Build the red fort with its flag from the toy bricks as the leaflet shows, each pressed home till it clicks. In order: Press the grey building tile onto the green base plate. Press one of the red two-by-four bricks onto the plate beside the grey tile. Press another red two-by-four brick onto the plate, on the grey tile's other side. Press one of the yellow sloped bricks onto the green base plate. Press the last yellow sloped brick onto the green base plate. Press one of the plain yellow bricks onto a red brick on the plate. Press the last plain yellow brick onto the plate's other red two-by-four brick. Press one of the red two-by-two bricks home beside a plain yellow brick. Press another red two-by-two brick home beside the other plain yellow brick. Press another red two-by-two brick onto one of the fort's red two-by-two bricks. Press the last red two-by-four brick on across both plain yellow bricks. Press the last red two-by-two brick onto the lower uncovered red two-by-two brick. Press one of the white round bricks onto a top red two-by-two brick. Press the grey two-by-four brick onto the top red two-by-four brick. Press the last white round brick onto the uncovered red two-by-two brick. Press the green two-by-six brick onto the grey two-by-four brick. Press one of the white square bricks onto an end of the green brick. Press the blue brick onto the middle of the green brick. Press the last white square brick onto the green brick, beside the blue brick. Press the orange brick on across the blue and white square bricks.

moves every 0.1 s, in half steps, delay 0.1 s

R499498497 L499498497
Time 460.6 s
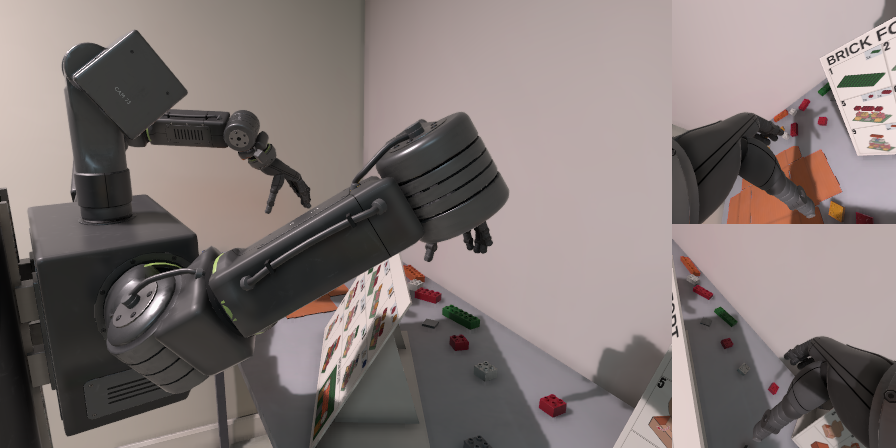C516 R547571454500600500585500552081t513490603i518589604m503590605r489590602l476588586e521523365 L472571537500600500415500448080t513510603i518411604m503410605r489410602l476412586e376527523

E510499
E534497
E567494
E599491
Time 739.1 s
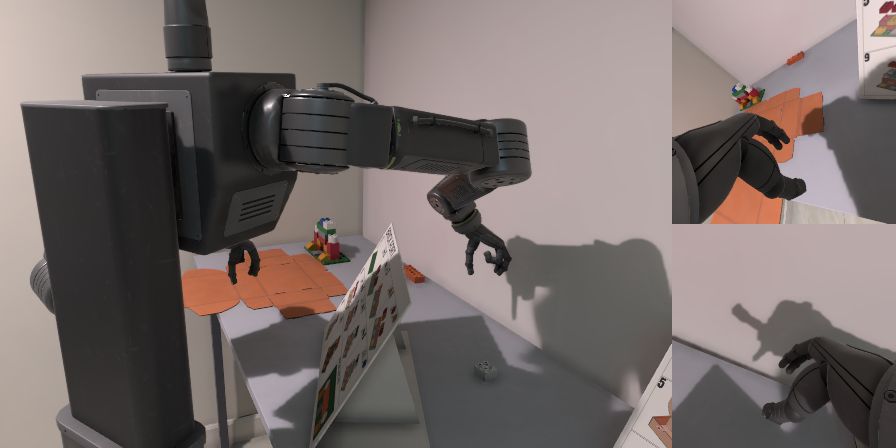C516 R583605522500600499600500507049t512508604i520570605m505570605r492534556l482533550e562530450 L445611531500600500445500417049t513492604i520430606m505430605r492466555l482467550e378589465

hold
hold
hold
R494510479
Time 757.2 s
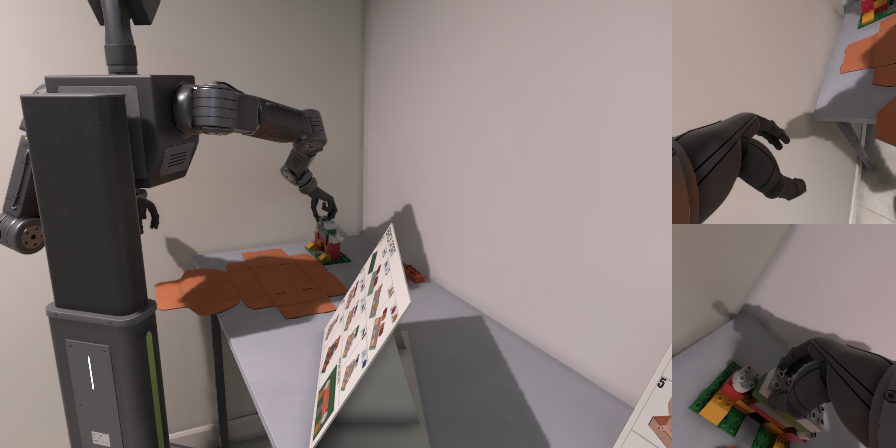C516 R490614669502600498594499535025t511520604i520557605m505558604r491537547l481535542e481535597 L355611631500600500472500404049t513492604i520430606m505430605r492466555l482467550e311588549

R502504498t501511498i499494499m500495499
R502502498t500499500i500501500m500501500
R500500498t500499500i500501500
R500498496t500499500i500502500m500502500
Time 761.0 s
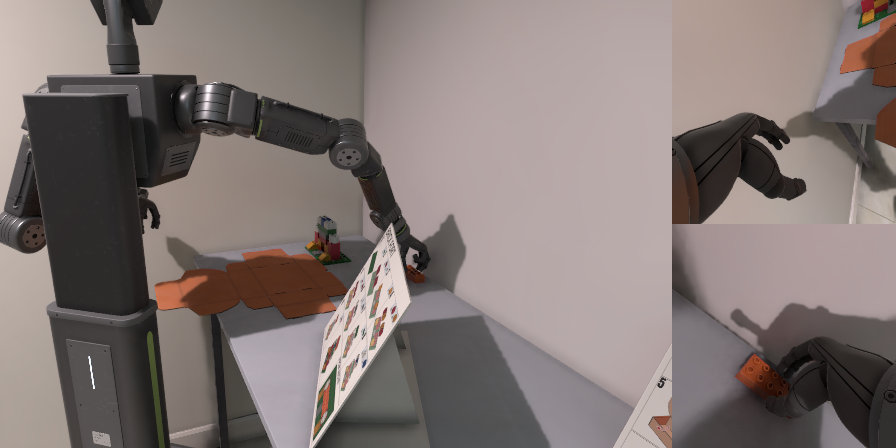C516 R557637609500600500596500529031t513517605i520559606m505561605r492534555l482533550e506539558 L356611632500600500472500404049t513492604i520430606m505430605r492466555l482467550e311588549

R498502498t500499500m501496501
Rt500501499i500498499m501500500
Rt500507499i499494499m500498499
Rt501513497i499492498m499496498r500500498l501500498
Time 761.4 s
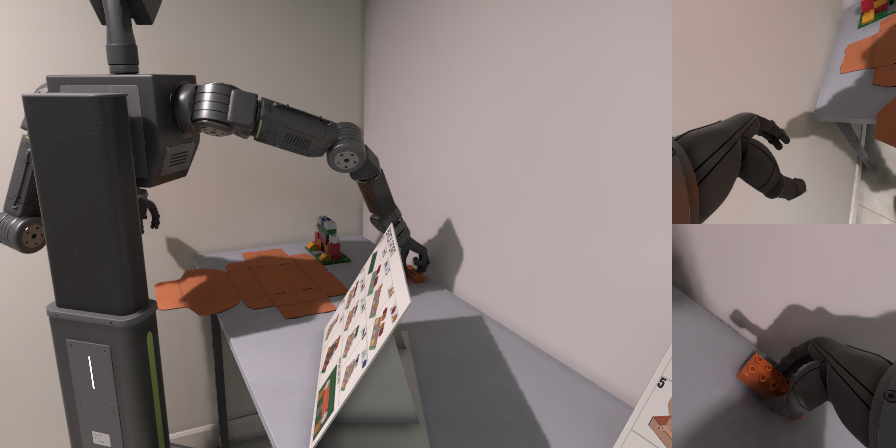C516 R557639609500600500596500529030t513516605i520559606m506559606r492534555l482533550e505541559 L356610631500600500472500404049t513492604i520430606m505430605r492466555l482467550e311588549

Rt501517497i499491498m499494498
R498494498r500500498
R498474498i499491498r500500498l501500498
R494446503m500494498r500500498
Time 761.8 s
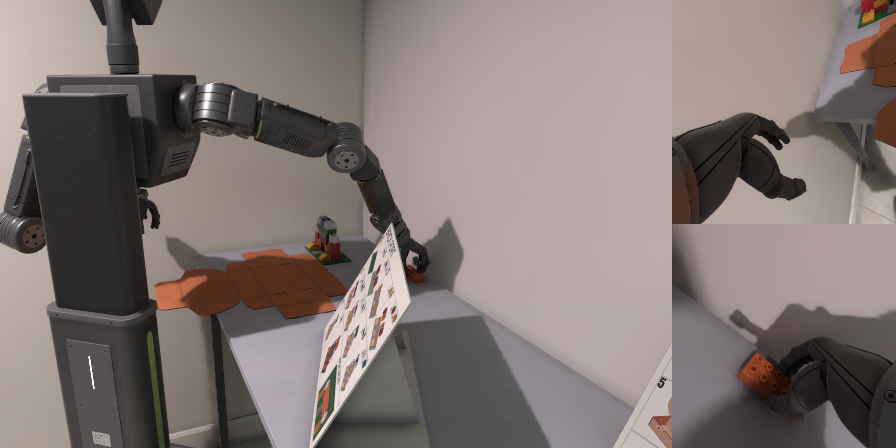C516 R557639609500600500596500529027t512518604i520558605m505558605r492534553l482533548e505541559 L356611631500600500472500404049t513492604i520430606m505430605r492466555l482467550e311588549

R477418516500498500500r500500498l500500498
R457404532
R432410550t502515496r500500498l500500498
R415426565500496500500
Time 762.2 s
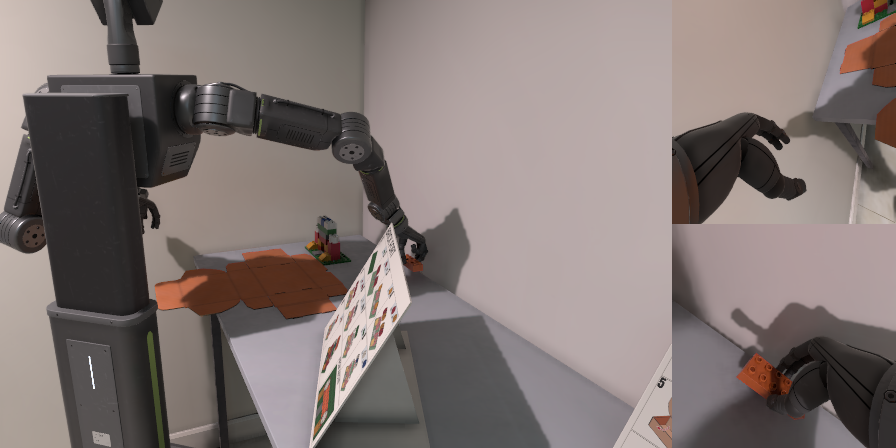C516 R555628611501600500596500530027t512518605i520558606m505558605r492534551l482533546e508533554 L356610631500600500472500404049t513492604i520430606m505430605r492466555l482467550e310588549

R404442576
R400450581500496502500r500500498l500501499
R397456583
R395458583500496502500e487490555
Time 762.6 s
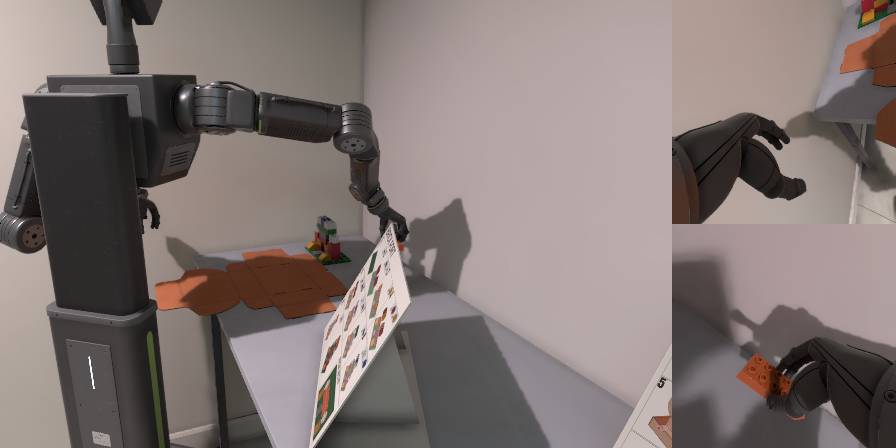C516 R541618622501600500595499531027t512519604i520558606m505558605r492534550l482533545e509529555 L356611632500600500472500404049t513492604i520430606m505430605r492466555l482467550e311588549

R394458581e483490562
R396458581500496500500r500501499l500501499e479492564
R396458581e474492570
R396460581e468492575
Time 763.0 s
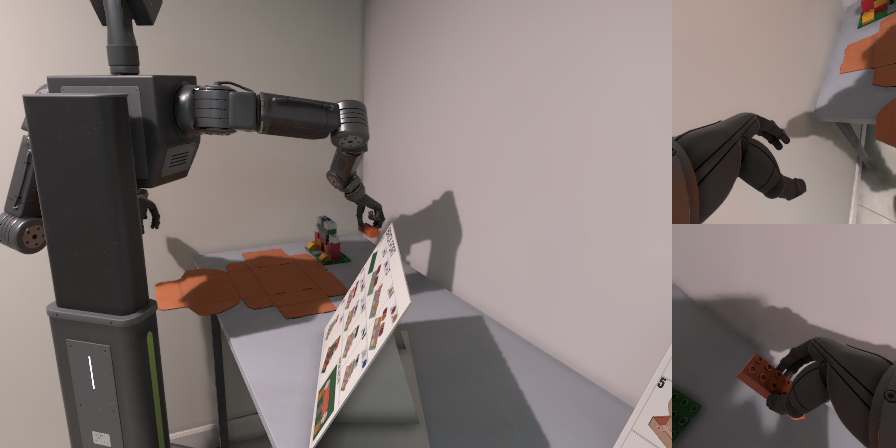C516 R524611636500600500594500533027t512519604i520558606m505558605r492534548l482534544e507527564 L356611631500600500472500404049t513492604i520430606m505430605r492466555l482467550e311589549

R395458583500496500500
R396460581r499501499
R398464581
R404474574500498500500
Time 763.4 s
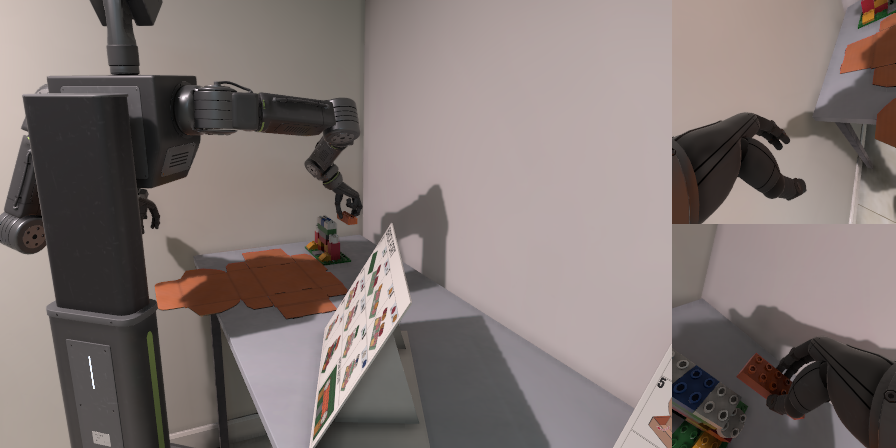C516 R507605650500600500594500534027t512519604i520558606m505558605r492535548l482535543e501526576 L356611632500600500472500404049t513492604i520430606m505430605r492466555l482467550e311589549

R425496559502498500500
R449516538502498500500e464512543
R473520518
hold
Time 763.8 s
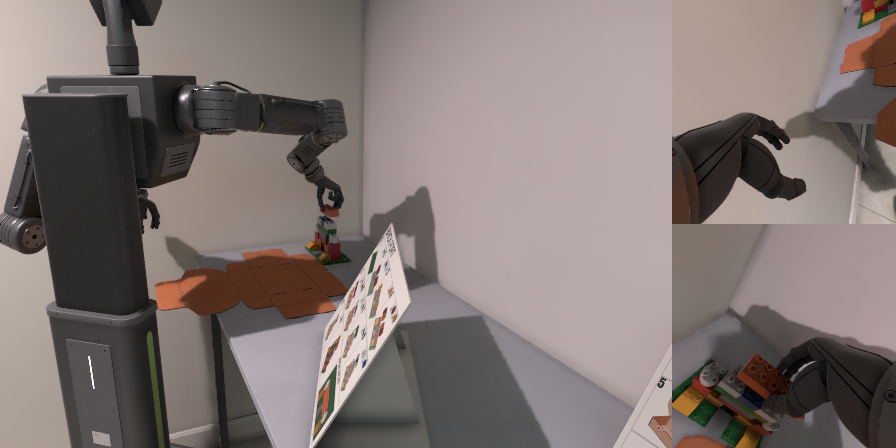C516 R494603660500600500594500535027t512519604i520558606m505558605r491536547l482535543e494528586 L356611632500600500472500404049t513492604i520430606m505430605r492466555l482467550e311589549

hold
hold
R498500498
hold
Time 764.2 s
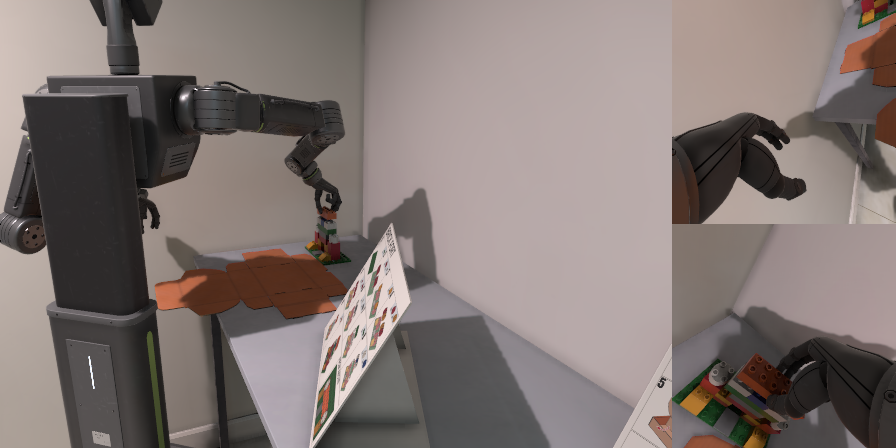C516 R493605661500600500593500536027t512519604i520558606m505558605r491536547l482535543e493528587 L356611631500600500472500404049t513492604i520430606m505430605r492466555l482467550e311588549

R498502498
R500506496504500500500
R500508496
R500508496504502500500
R500508498
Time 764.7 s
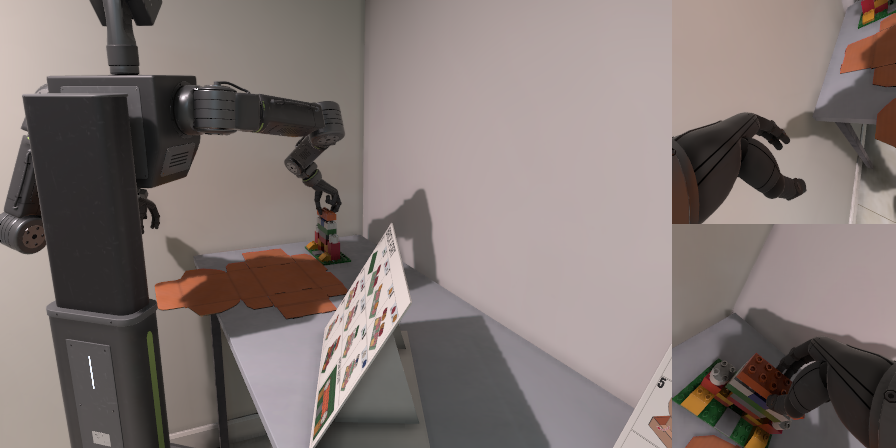C516 R493606661500600501593499536027t512519604i520558606m505558605r491536547l482535543e493529587 L356611632500600500472500404049t513492604i520430606m505430605r492466555l482467550e310588549

R500506498502500500500
R498506498
R498504498
R498504498
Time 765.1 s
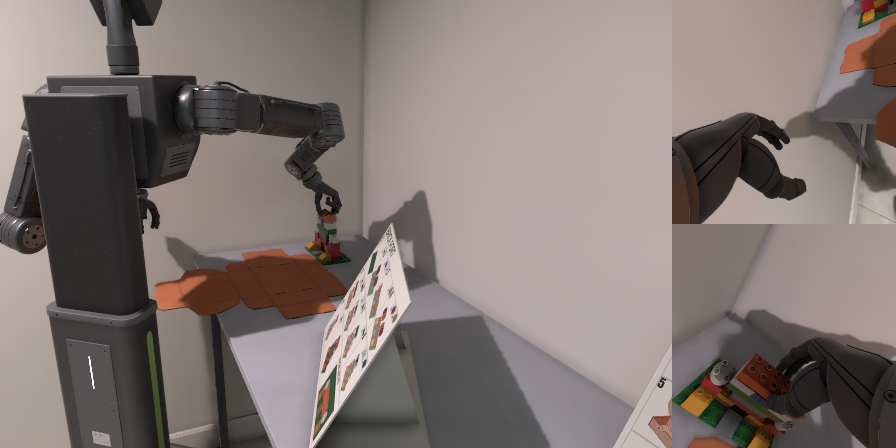C516 R493608661500600503594499535027t512519604i520558606m505558605r491536547l482535543e493530587 L356611632500600500472500404049t513492604i520430606m505430605r492466555l482467550e311588549

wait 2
Rt502511498i499493499m500495499
R500500498t501504500i500498500m500498500
Rt500499500i500501500m500501500
R498498498t500499500i500501500m500501500
R498492498t500498500i500502500m500502500
R498484498t500498500i500503500m500503500
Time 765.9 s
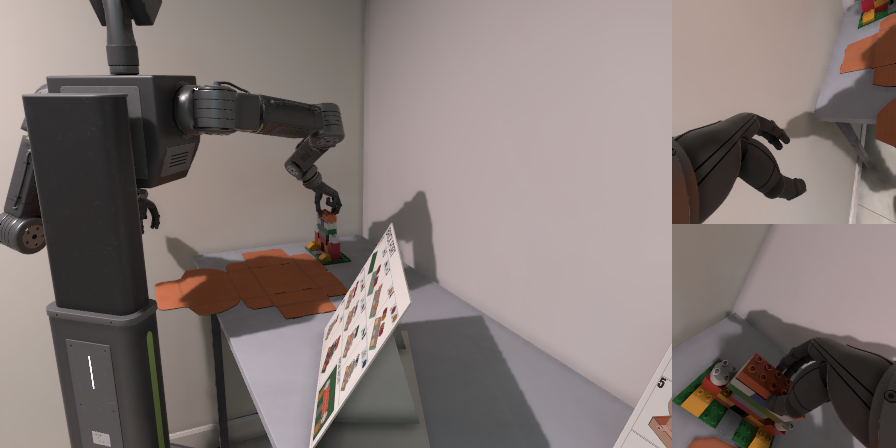C516 R493608661500600503593499535030t512517605i520559606m505559605r491536547l482535543e493530587 L356611632500600500472500404049t513492604i520430606m505430605r492466555l482467550e311589549

R498476498t500497500i500504500m500504500
R500472498t500504500i500495499m500497500r500498508l501498507
R498474498496500500500t500506500i500493499
R498480498494500501500
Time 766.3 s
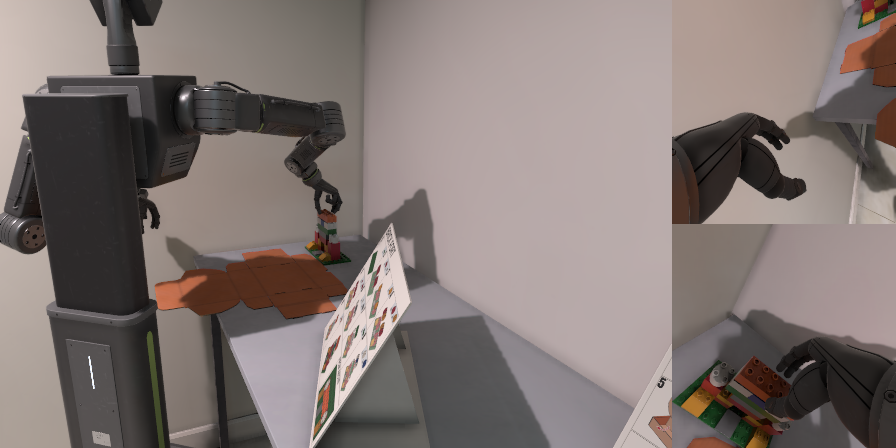C516 R493605661500600503593499535034t512515605i520562606m505562605r491535548l482534544e493528586 L356611632500600500472500404049t513492604i520430606m505430605r492466555l482467550e311589549

Rt500505500i500495500m500495500r500500503
R500490500t500505500i500496500m500495500
Ri500496500m500495500
R500496498t500504500i500495500m500495500
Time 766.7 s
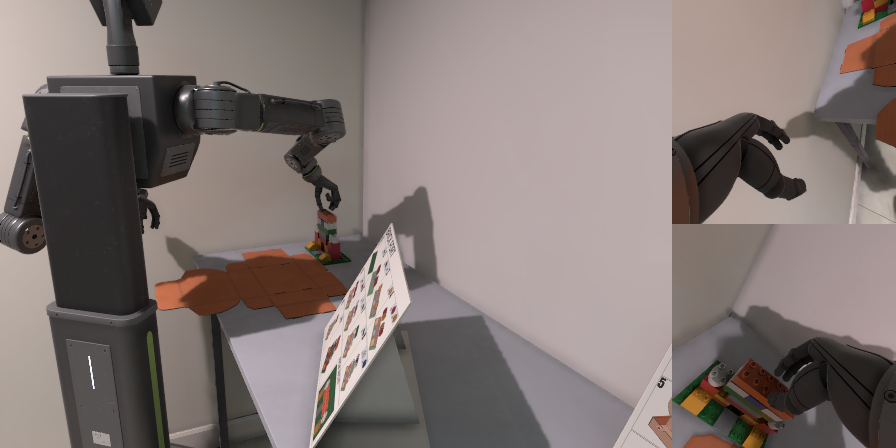C516 R493602661500600500593500536020t513522605i520553605m505556605r491534555l482533550e493527587 L356611632500600500472500404049t513492604i520430606m505430605r492466555l482467550e311589549

Rt500505500i500496500m500495500
R498502498t500505500i500495500m500495500
R498504498t500505500i500495500m500495500
R498506498t500505500i500495500m500495500
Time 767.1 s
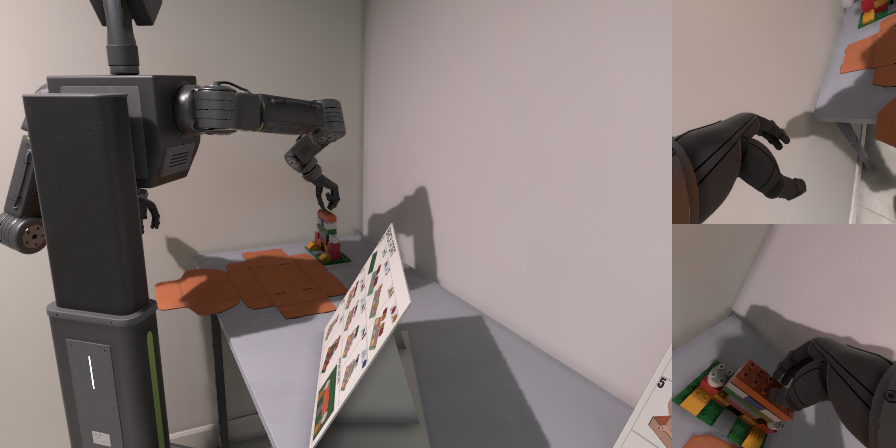C516 R493602661500600500593500535009t513528605i520548605m505550605r491534556l482533550e493527587 L356611632500600500472500404049t513492604i520430606m505430605r492466555l482467550e310588549

R498508498t500505500i500495500m500495500
R500508498t500505500m500495500
R500510498t500505500
R500510498t500507498i499496499m500497499r500500499
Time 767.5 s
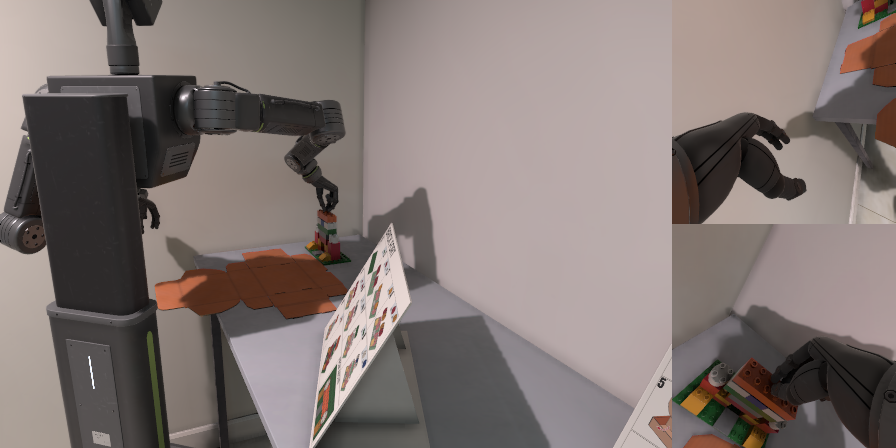C516 R493604661500600500594500535000t513533605i520543606m505544605r491534556l482533550e493528587 L356611632500600500472500404049t513492604i520430606m505430605r492466555l482467550e311588549

R498514498t501514494i498493497m500493496r500500498l500500498
R498518498t501515494
R498522498t502515494i497493497m499492496r500500497
R498526496498500500500t502517493i497493497m498492496l501500498
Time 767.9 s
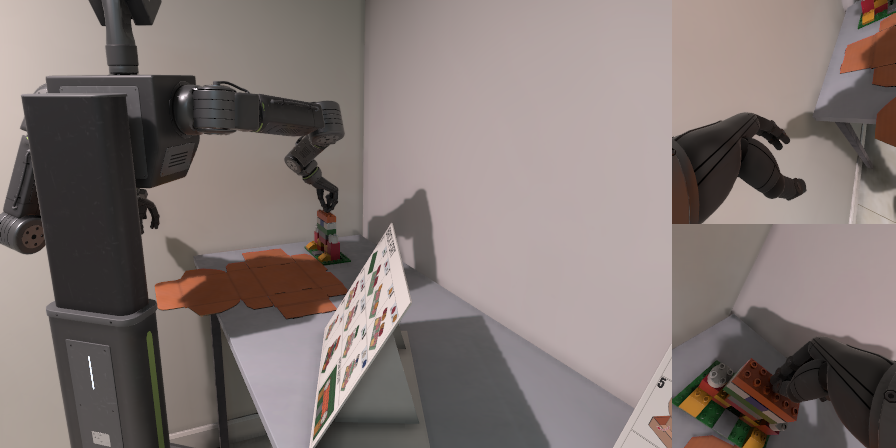C516 R493604661500600501594500535000t513536604i520540605m506541605r491534554l482533549e493528587 L356610631500600500472500404049t513492604i520430606m505430605r492466555l482467550e311588549

R498530496r500500498
R498530496r500500498l501501498
Rt503516493r500500498l500500498
R497530494r500500498l500500498
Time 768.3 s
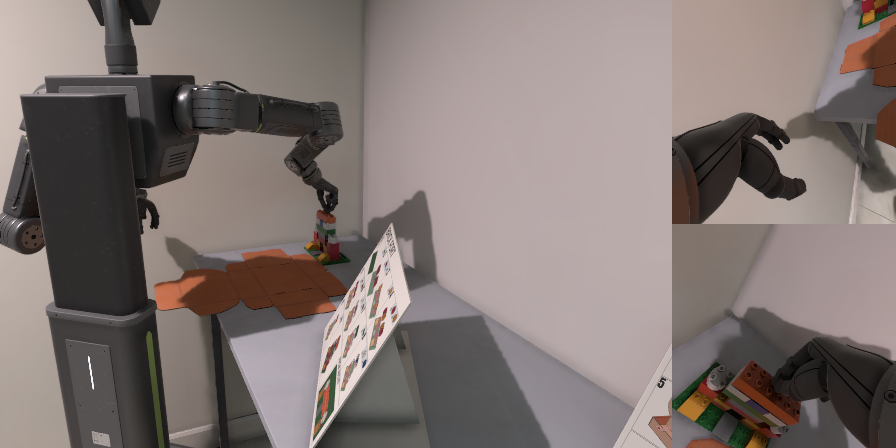C516 R493605662501600501594499535000t511538604i519540605m503540604r492534552l483533547e492529587 L355610631500600500472500404049t513492604i520430606m505430605r492466555l482467550e311588549

Rt503512495i499494498m501495497r500500498l500500498
Rt502503499i500499500m502499500r500501498
Rt501502499i501500500m501500500l500501499
Rt500502499i501501500r500502500l500501500
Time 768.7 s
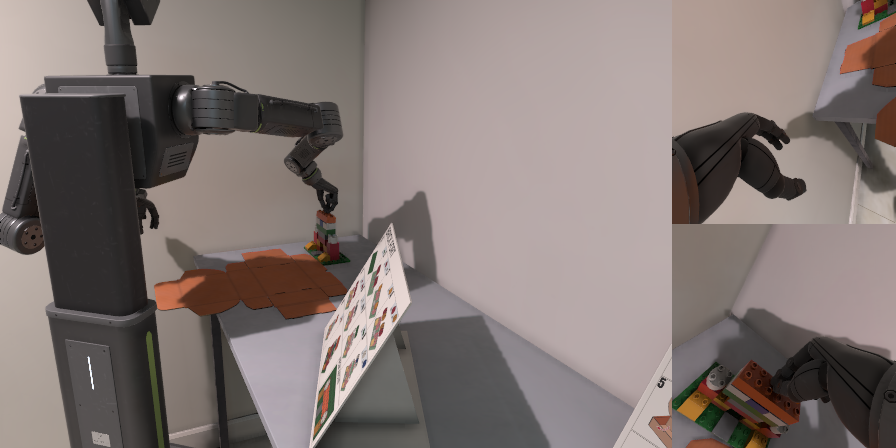C516 R493605661501600502594499535000t512536604i519540605m505540604r492534549l482533544e492529587 L355610631500600500472500404049t513492604i520430606m505430605r492466555l482467550e311589549

Rm500501500r500501502l500500502
R498530498t501511496i500498499m500497499
R498534498t502517492i499495497m499494497r500500501l500500501
Rt502518492r500501498l500501499
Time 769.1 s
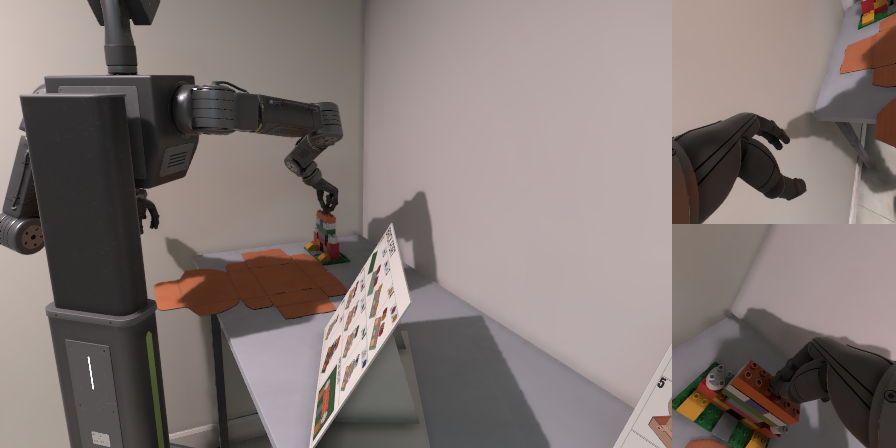C516 R493605661501600501594499535000t512535604i519538604m505539604r492535550l482534546e492529587 L355610631500600500472500404049t513492604i520430606m505430605r492466555l482467550e311589549

R498534496t503518493i498496498m500495497l501501498
hold
Rm502496498r500500498l500501498
Rt504517493
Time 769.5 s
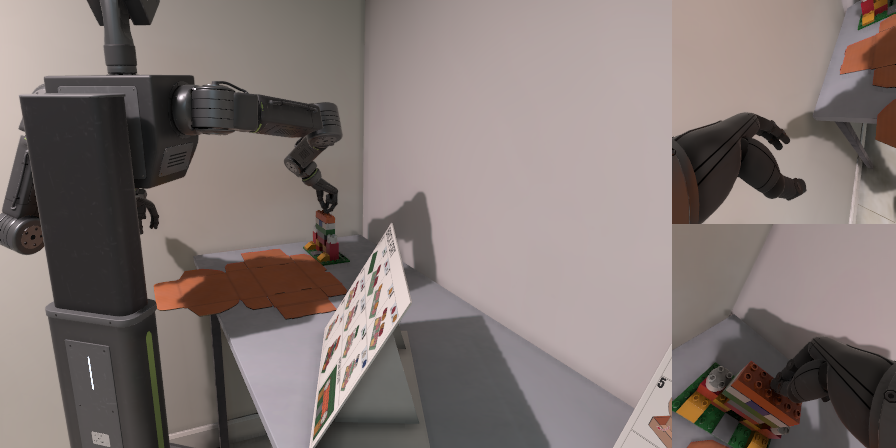C516 R493605662501600502594499535000t511537604i518536603m503538603r492536548l482535544e492530588 L355610631500600500472500404049t513492604i520430606m505430605r492466555l482467550e311589549

R499532494t503516493
Rt502512495i500500499m499498499
Rt501508497i501502501m499500501r499501499e493506507
R499534494t500502499i502505502m499503502r499500500
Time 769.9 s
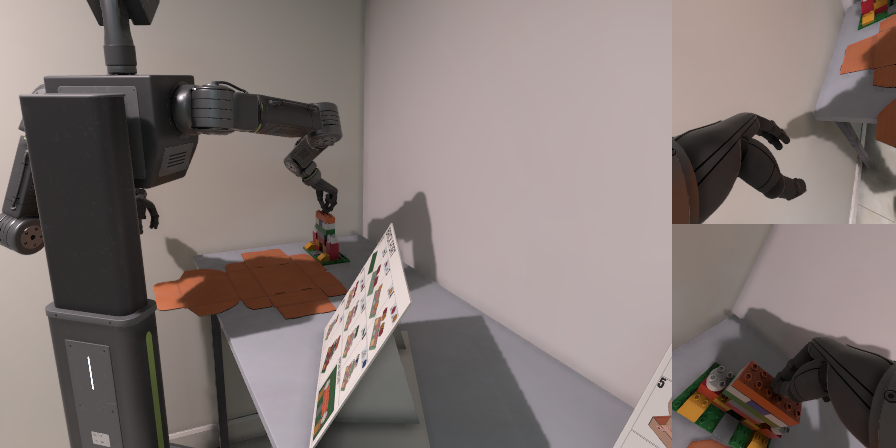C516 R493605662501600501594499535000t512536604i518536603m505538603r492536547l482535543e492530588 L355610631500600500472500404049t513492604i520430606m505430605r492466555l482467550e311589549

R499536494i503505502r500499502l501499502
Rt500502499m499503502r500499504l501499503
R502538496i503505501l501499503
Rt499503499m499503502l500499502
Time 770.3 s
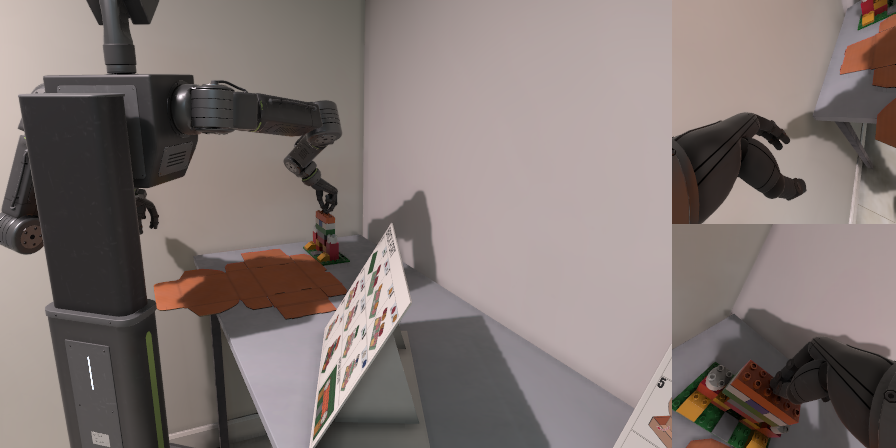C516 R493605661501600502594499535000t511535604i519536603m504539603r491535549l482534545e492529588 L355610631500600500472500404049t513492604i520430606m505430605r492466555l482467550e311588549

Ri503506502
Rt500503498m500505502
hold
R502524498i504508502m499505502
R502508498m499505503
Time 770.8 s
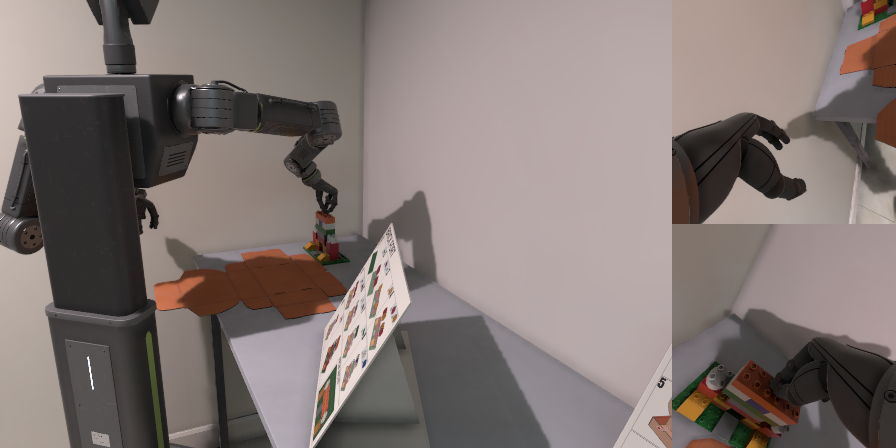C516 R493605661501600501594499535000t511534603i519535603m504539603r491535551l482534546e492529588 L355610631500600500472500404049t513492604i520430606m505430605r492466555l482467550e311588549

R502496498t500502499i504508502
R502484498i504508502
R492472495t499498500i505510503m499507503r500499501e506478497
R477458490t499485502i505519504m499516504r500500502l501500501e504462502
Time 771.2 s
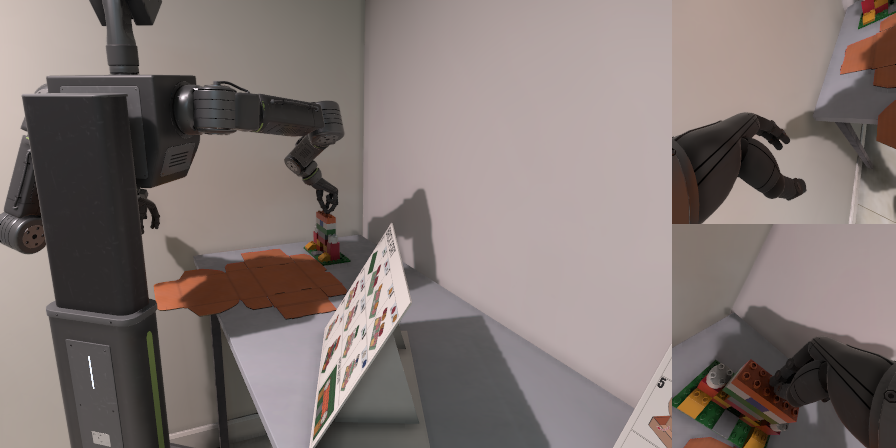C516 R493605661500600500594500535000t511536603i521539604m503542605r491535551l482534546e492528587 L356611632500600500472500404049t513492604i520430606m505430605r492466555l482467550e311588549

R448454478t499473502i504528503m500526502r500500503l500500501e499444508
R421454469t500473501i502530501m501525500l500500501e490434519
R400460460t501483499i499520499l500500501e476424528 Le500500500
R394464459t501493499i499510497m502507498r500500501l500500501e467424533
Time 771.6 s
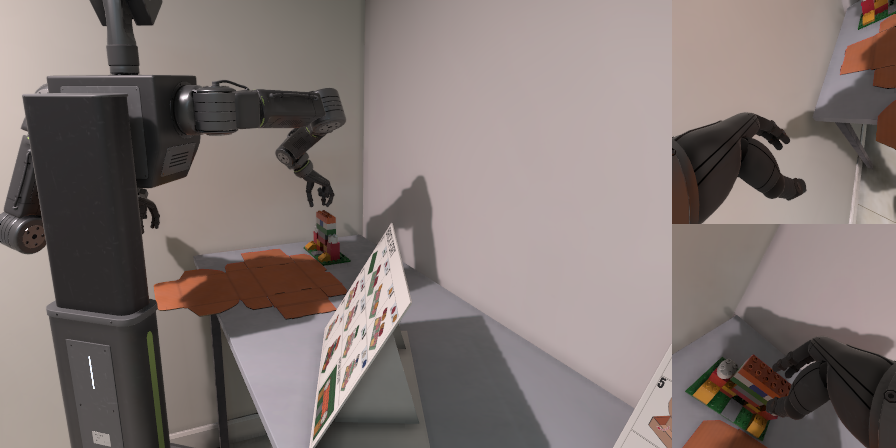C516 R484598658500600501594500535043t510511605i524564609m503568607r491535553l482533547e493521588 L356610631500600500472500404049t513492604i520430606m505430605r492466555l482467550e310588549

R404470460t501498500i497505497r500500501l500500501e465432531
R421476467t501500500i498502498m501500499l500500501e462442529
R448482476i498501499r500499501e472458520
R471490486t501501500m500499500l501500501
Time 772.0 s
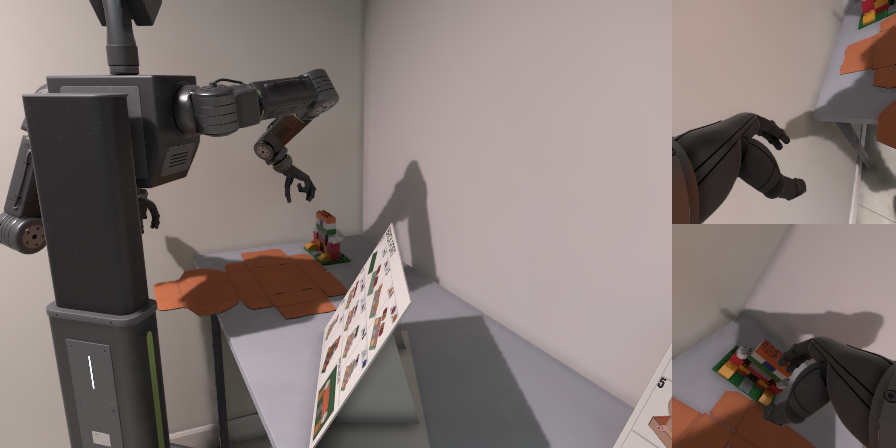C516 R469593653500600501594500535051t511507604i522571606m504572606r491535554l481533549e488509593 L356610632500600500472500404049t513492604i520430606m505430605r492466555l482467550e311589549

hold
Ri499500500
Rt501501500i499499500m501499500
Rl500499501
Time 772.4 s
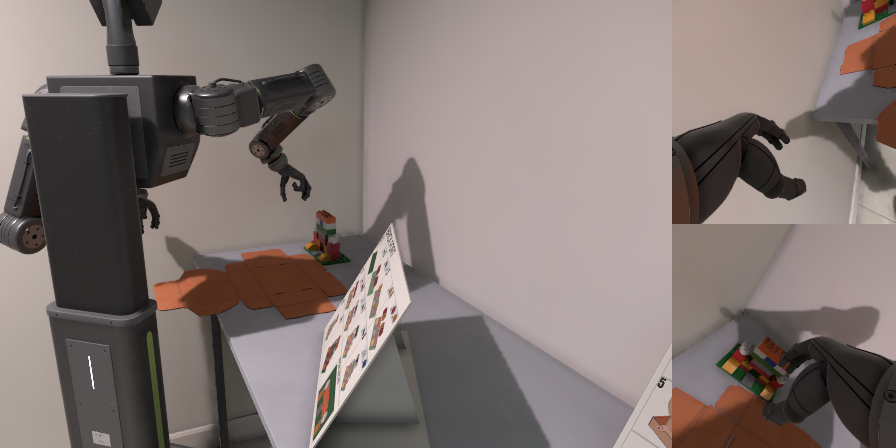C516 R467592652500600500594500535050t512508604i521571605m504571606r491534555l482533549e485506595 L356610632500600500472500404049t513492604i520430606m505430605r492466555l482467550e311589549

hold
hold
hold
hold
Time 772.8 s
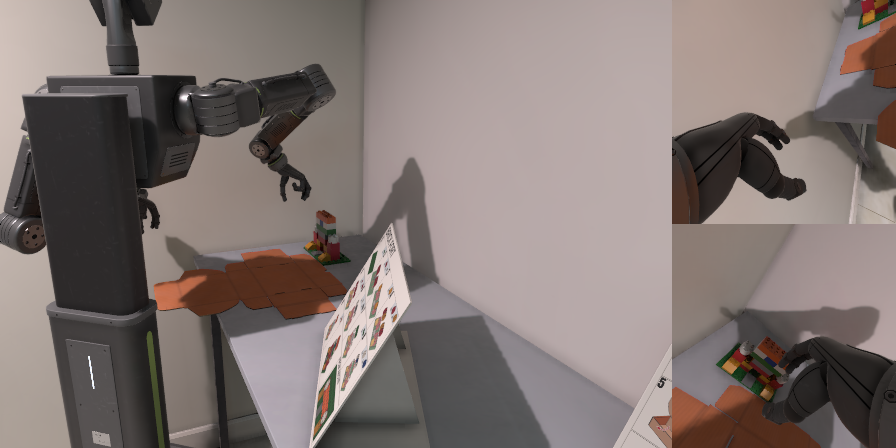C516 R467592652500600500594500535049t513509604i520570605m505570606r491534555l482532550e485506595 L356610632500600500472500404049t513492604i520430606m505430605r492466555l482467550e311589549

hold
hold
hold
hold
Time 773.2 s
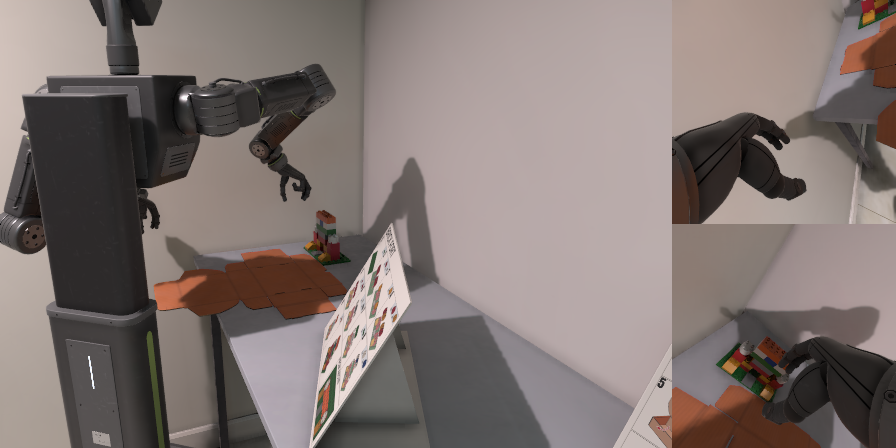C516 R467592652500600500594500535049t513509604i520570605m505570606r491534555l482532550e485506595 L356610632500600500472500404049t513492604i520430606m505430605r492466555l482467550e311589549

done
